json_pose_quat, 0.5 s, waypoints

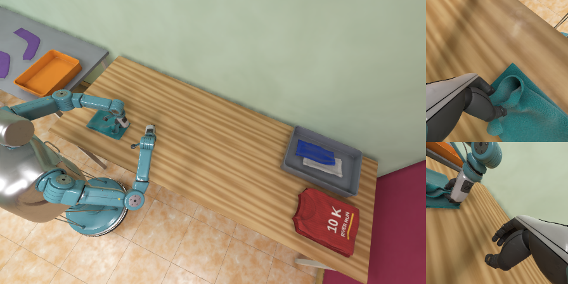R 564 -227 123, 13 12 -98, 73 66 18, 31, tips 15 24 124, 21 70 126, 4 70 125. L 501 43 40, -19 68 -71, -20 68 70, 1, tips 15 -34 125, 22 -50 125, 6 -50 125. Base. Camera 263 -820 1296, 39 22 -90, 62 -78 8
{"right": {"position": [0.564, -0.227, 0.123], "rotation": [0.035, 0.406, 0.910, 0.082], "gripper": 0.031, "thumb": [0.015, 0.024, 0.124], "index": [0.021, 0.070, 0.126], "middle": [0.004, 0.070, 0.125]}, "left": {"position": [0.501, 0.043, 0.040], "rotation": [0.051, 0.128, -0.916, -0.376], "gripper": 0.001, "thumb": [0.015, -0.034, 0.125], "index": [0.022, -0.050, 0.125], "middle": [0.006, -0.050, 0.125]}, "base": [0.000, 0.000, 0.000]}

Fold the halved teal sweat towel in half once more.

{"right": {"middle": [0.004, 0.069, 0.125]}, "left": {"position": [0.501, 0.044, 0.038], "rotation": [0.051, 0.127, -0.918, -0.372], "gripper": 0.000, "thumb": [0.018, -0.063, 0.113], "index": [0.020, -0.034, 0.118], "middle": [0.005, -0.043, 0.121]}}
